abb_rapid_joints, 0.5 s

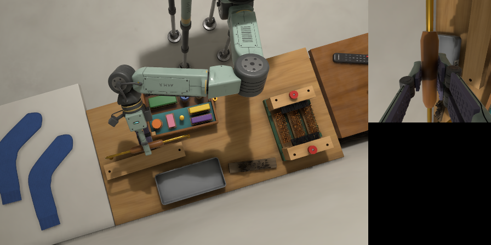R joints 13 119 89 102 114 103 -16, 609 -463 1006, 82 -7 -57, -57 4 -82, 20. Torso joints 570. Base. Camera 664 -353 1923, -10 4 -99, 34 94 0
MoveAbsJ [12.9,118.6,89.1,102.0,114.3,102.7,-15.8], vmax, fine, tool0;
g_MoveTo 20.2;
Set_torso [570.4];
Set_base [0.0,0.0,0.0];

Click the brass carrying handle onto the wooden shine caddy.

MoveAbsJ [-0.7,120.9,75.3,129.4,104.2,111.0,-28.3], vmax, fine, tool0;
g_MoveTo 10.6;
Set_base [-0.1,-0.1,0.0];
